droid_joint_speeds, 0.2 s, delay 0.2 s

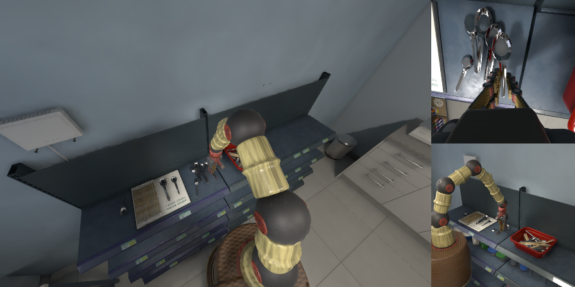R joints -7 22 38 91 12 28 -29, 575 92 67, 3 10 -99, 43 -90 -8, 14. Torso joints 448. Base. Camera 56 176 957, 65 -13 -75, -20 -98 0

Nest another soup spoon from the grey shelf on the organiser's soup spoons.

[-0.54, -0.12, 0.06, -0.06, -0.78, 0.22, 1.31, 0.93, 0.000, 0.000, 0.000, 0.00]
